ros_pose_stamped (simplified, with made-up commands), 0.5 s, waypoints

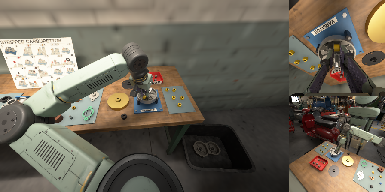R 626 -46 93, 28 -16 -95, 50 87 0, 14. Base. Head -5 46. Camera 236 -7 483, 69 -6 -72, -9 -100 0
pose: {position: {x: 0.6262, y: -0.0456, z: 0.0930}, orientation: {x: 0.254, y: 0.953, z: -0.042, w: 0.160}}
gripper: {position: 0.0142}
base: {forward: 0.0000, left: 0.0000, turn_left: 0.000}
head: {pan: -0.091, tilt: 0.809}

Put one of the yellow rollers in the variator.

pose: {position: {x: 0.6272, y: -0.0467, z: 0.0869}, orientation: {x: 0.253, y: 0.953, z: -0.043, w: 0.160}}
gripper: {position: 0.0111}
base: {forward: 0.0001, left: 0.0000, turn_left: 0.000}
